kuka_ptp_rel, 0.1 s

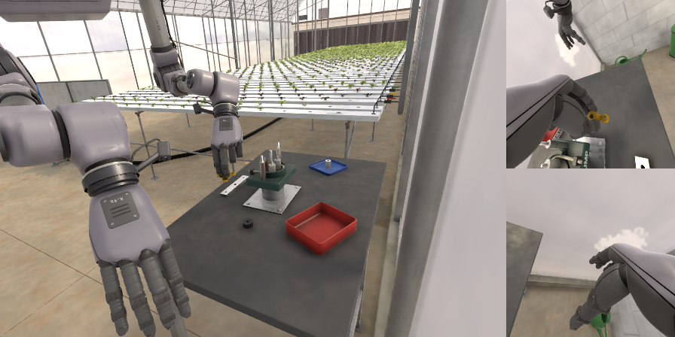R joints 29 -15 54 160 48 -168, 623 -6 134, 0 0 -100, 100 0 0, 96, tips 15 -12 123, 26 105 124, 5 106 125, -16 106 122, -40 102 103. L joints -22 8 117 27 -64 -34, 336 244 124, -1 0 -100, -83 56 0, 15, tips 15 -32 124, 22 -61 125, 5 -62 125, -12 -42 57, -28 -40 51. Torso joints 700. Camera 928 -34 412, -77 48 -41, 56 83 -8

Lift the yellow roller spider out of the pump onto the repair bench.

L: PTP_REL {A1 0.40, A2 -1.52, A3 -3.64, A4 -0.32, A5 2.70, A6 -2.19}
L: GRIP(0.2)
